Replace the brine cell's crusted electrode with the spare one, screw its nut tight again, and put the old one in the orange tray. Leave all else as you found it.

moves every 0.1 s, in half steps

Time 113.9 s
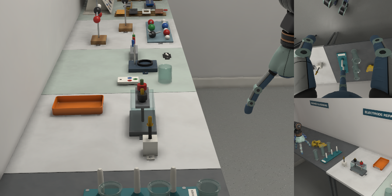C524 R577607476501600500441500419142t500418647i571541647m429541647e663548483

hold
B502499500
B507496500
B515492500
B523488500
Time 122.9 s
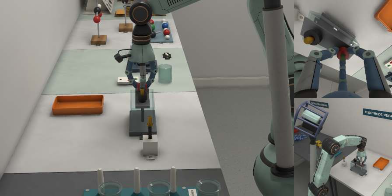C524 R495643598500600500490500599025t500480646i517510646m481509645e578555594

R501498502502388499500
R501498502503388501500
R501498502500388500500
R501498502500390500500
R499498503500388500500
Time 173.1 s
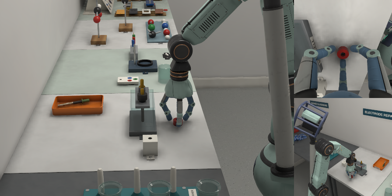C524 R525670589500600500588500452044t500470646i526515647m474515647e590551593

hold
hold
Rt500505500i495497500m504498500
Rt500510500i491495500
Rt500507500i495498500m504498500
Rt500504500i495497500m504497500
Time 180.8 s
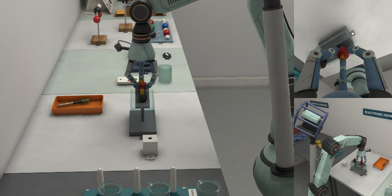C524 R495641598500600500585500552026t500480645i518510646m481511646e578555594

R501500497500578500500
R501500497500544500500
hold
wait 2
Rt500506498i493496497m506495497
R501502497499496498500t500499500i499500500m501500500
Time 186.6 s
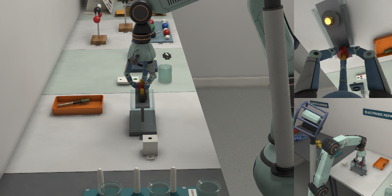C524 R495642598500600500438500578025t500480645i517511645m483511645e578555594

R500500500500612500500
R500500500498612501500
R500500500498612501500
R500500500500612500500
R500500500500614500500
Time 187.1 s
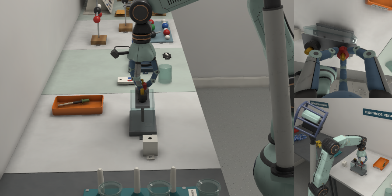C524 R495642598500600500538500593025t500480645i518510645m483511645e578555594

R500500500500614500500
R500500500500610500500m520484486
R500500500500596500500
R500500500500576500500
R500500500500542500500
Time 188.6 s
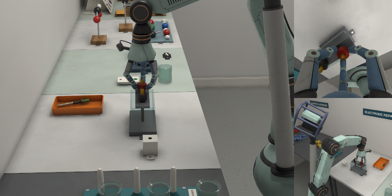C524 R495642598500600500590500543034t500475646i521513645m479513645e578555594

R500500500500396500500
R500500500500390500500m498501501
R500500500502388499500t500499500
R500500500502388499500
R500500500500388500500m499500500
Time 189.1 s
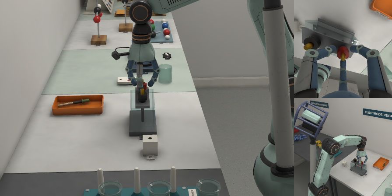C524 R495642598500600500502500600043t500470646i525515646m475515646e578555594

R500500500500390500500
R500500500500390500500
R500500500500390500500
R500500500500388500500
R500500500500388500500
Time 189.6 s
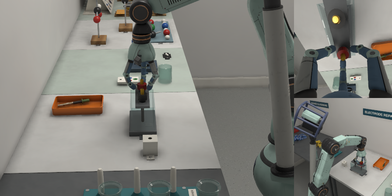C524 R495642598500600500414500551044t500470646i525515646m474515646e578555594

R500500500500388500500
R500500500500390500500
R500500500502390499500
R500500500503390501500
R500500500500390500500
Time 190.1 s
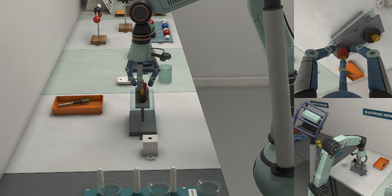C524 R495642598500600500413500451044t500470646i525515646m474515646e578555594

R500500500500388500500
R500500500500388500500
R500500500500388500500
R500500500502392499500
R500500500503406501500
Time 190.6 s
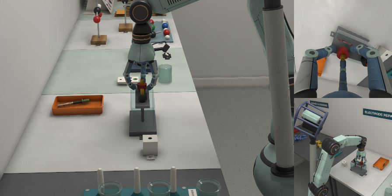C524 R495642598500600500490500401044t500470646i525515646m474515646e578555594

R500500500501424502500
R500500500500456500500
R500500500500486500500
hold
hold
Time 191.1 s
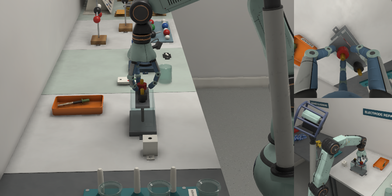C524 R495642598500600500536500407044t500470646i525515646m474515646e578555594

R500500500500502500500t500505500i497498500m504498500
hold
R500500500500504500500t500505500i497498500m504498500
Rt500505500i497498500m504497500
R500500500500506500500i497498500m504497500
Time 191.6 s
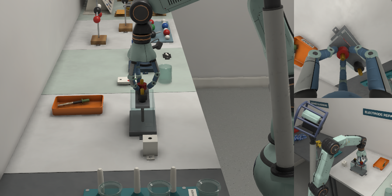C524 R495642598500600500533500406032t500477647i521513646m479512647e578555594

R500500500500512500500t500500501i497498500m503498500
R500500500500538500500t500506497i494496497m507496497
R500500500500568500500t500511495i488493494m513493493
R500500500500590500500t500509496i491495496m509494495
R500500500498604501500t500510496i489495495m511492494
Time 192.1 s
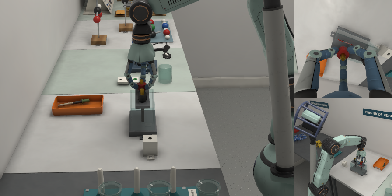C524 R495642598500600501477501403027t500479646i519510645m483512645e578555594

R500500500498612501500t500512494i486493493m513489492
R500500500497612499500t500515493i483492491m516488490
R500500500499610498500t500516492i481490490m518486489
R500500500500610500500t500518491i479489488m520485487
R500500500500614500500
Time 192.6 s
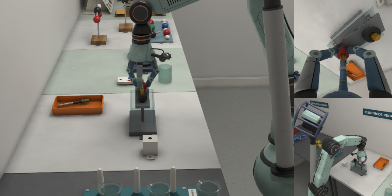C524 R495642598500600500404500473025t500479645i518510645m483511645e578555594

R500500500498614501500
R500500500498612501500t500518491
R500500500500612500500
R500500500500610500500
R500500500500612500500
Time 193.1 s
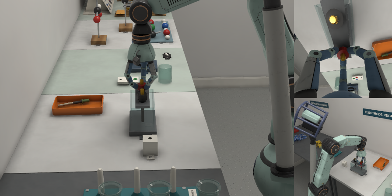C524 R495642598500600500423500564025t500479645i518510645m483511645e578555594

R500500500498612501500m520484487
R500500500498614501500
R500500500500610500500
R500500500500612500500
R500500500500614500500
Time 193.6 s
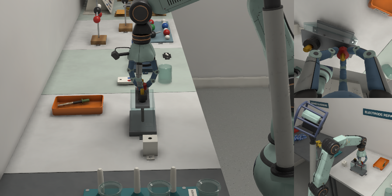C524 R495642598500600500518500598025t500479645i517510645m483511645e578555594

R500500500500612500500
R499500498500612500500
R499500498500610500500
R500500500500596500500
R500500500500576500500m519483487
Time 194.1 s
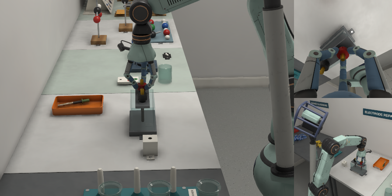C524 R495642598500600500595500530025t500480645i517510645m482511645e578555594

R500500500500544500500
Rt500513495i486492493m513487492
Rt500512495i487493494
hold
R499500498t500510496i490494495m510491494
Rt500503499i497498499m503497499
R499500498500496500500t500499500i501500500m499501500
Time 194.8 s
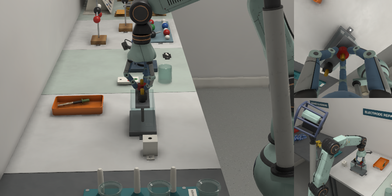C524 R495642598500600500598500518027t500479646i518511645m482511646e578555594

R499500498500492500500t500497500i502501500m497501500
R500500500500484500500t500495500i503502500m496502500
R500500500500456500500
R500500500500426500500t500498500
R500500500500406500500t500499500i502501500m498501500
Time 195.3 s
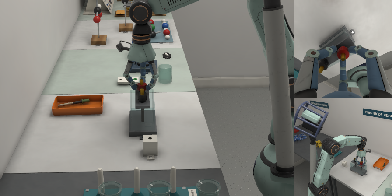C524 R495642598500600500586500550036t500473646i521513645m477513646e578555594

R500500500500396500500t500498500i502501500
R500500500500390500500i503501501m498501501
R500500500500388500500
R500500500501390502500
R500500500501390502500
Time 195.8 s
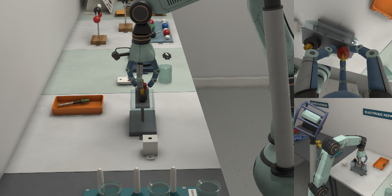C524 R495642598500600500502500600041t500471646i524514646m475514647e578555594

R500500500502388499500
R500500500502390499500
R500500500500388500500
R500500500500388500500
R500500500500390500500
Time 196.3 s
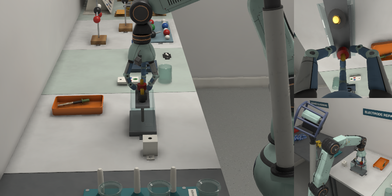C524 R495642598500600500414500551041t500471646i524514646m475514647e578555594

R500500500502390499500
R500500500502388499500
R500500500500390500500
R500500500500390500500
R500500500500388500500
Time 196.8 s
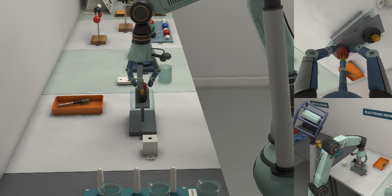C524 R495642598500600500408500460041t500471646i524514646m475514647e578555594

R500500500502388499500
R500500500502390499500
R500500500500390500500
R500500500500392500500
R500500500500404500500
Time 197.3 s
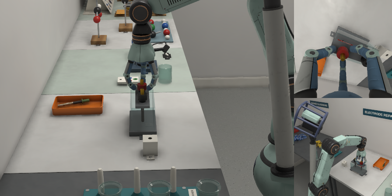C524 R495642598500600500500500400041t500471646i524514646m475514647e578555594

R500500500500424500500
R500500500501456502500
hold
R500500500
hold
Rt500504500i496498500m505498500
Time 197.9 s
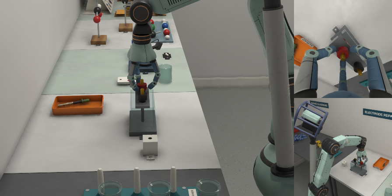C524 R495642598500600500535500406041t500471646i524514646m475514647e578555594

hold
R500500500500502500500t500504500i496498500m505497499
R500500500500504500500t500504500i496498500m505497499
R500500500500504500500t500504500i496498500m503498500
R500500500500506500500t500499500i499499500m499500500
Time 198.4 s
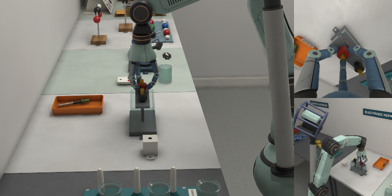C524 R495642598500600500533500406030t500477646i520512647m481511647e578555594

R500500500500512500500t500512494i484490491m516491491
R500500500500538500500t500524488i471483480m530483480
R500500500499566498500t500521490i474485483m526484483
R500500500499588498500t500520490i473486483
R501502502500604500500t500521489i471487482m524483483
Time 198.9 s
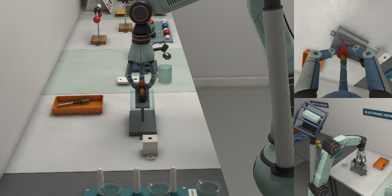C524 R494642598500600500487500401025t500479645i519509646m484511645e578555594

R503502501500610500500t500523488i469485479m527481480
R502502499498612501500t500525486i467483476m529479477
R502502499498612501500t500525485i466482474m531479475
R502502499497610499500t500525486i466483475m530479476
R502502499497612499500t500524486i467483475
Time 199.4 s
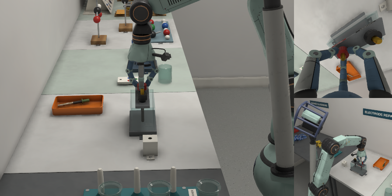C524 R495642598500600501412500452024t500480645i518510645m484511645e578555594

R502502499498610501500
R502502499498610501500
R499502498497610499500t500525486i466482474m530478475
R499502498497612499500
R499502498500612500500
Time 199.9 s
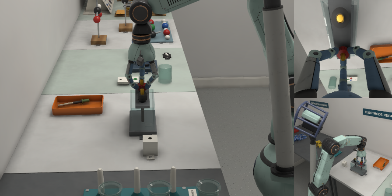C524 R495642598500600500421500561024t500480644i518510645m484511645e578555594

R499502498500610500500
R499502498498610501500
R499502498498612501500
R499502498498608501500
R499502498500598500500
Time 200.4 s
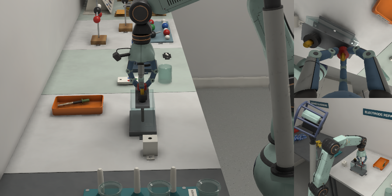C524 R495642598500600500513500599024t500480644i518510645m484511645e578555594

R499502498500584500500
R499502498501570502500i465483474m530477475
R500502500501556502500
R500502500500544500500
R500502500500534500500
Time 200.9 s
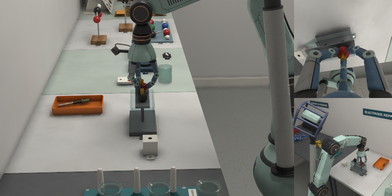C524 R495642598500600500568500573024t500480644i518510645m484511645e578555594

R500502500500520500500
hold
Ri464485473m528476475
hold
R498502501500502500500
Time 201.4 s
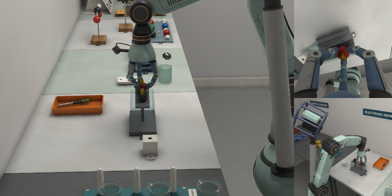C524 R495642598500600500574500567024t500480645i518510645m485511645e578555594

R498502501500514500500
R500502500500528500500
R500502500500530500500
R498502501500524500500m528475475
R498500501500514500500
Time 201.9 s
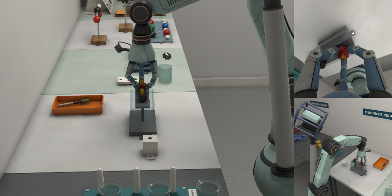C524 R495642598500600500585500553024t500480645i518509645m485512645e578555594

hold
hold
Rt500519490i470489481m524482482
R500502500501498502500t500507497i489496495m508492495
Rt500499500i501500500m499500500
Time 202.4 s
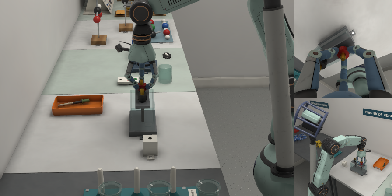C524 R495642598500600500586500551026t500479645i519509646m484512645e578555594

R498500501500498500500t500497500i502501500m497501500
R498492501t500496500i503503500m496502500
R500480500t500488501i509507500m488505501
R500458500t500490501m487504501
R502438499t500493501m491502501
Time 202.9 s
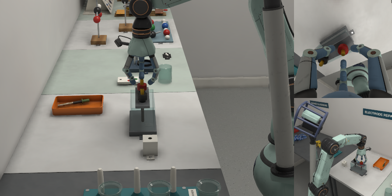C524 R495636598500600500586500551049t500468646i528516646m472517646e579555594

R508428498500498500500
R519422497
R537424494500496500500
R554434491499494498500
R559450491499492498500
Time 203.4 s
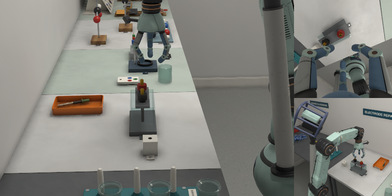C524 R504616597499600500584501554052t500466646i530517646m470517646e589551594

R556464490501492497500
R539476493
R525486496500498500500
R511494499
hold
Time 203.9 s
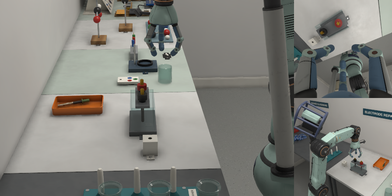C524 R512611595499600500582500557052t500466646i530517646m470517646e599549593

hold
hold
hold
hold
hold
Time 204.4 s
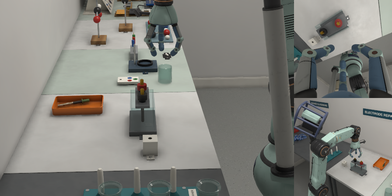C524 R512611595500600500582500557052t500466646i530517646m470517646e599549593

hold
hold
hold
hold
hold
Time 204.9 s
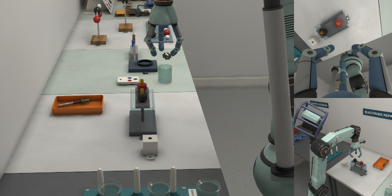C524 R512611595500600500582500557052t500466646i530517646m470517646e599549593

done
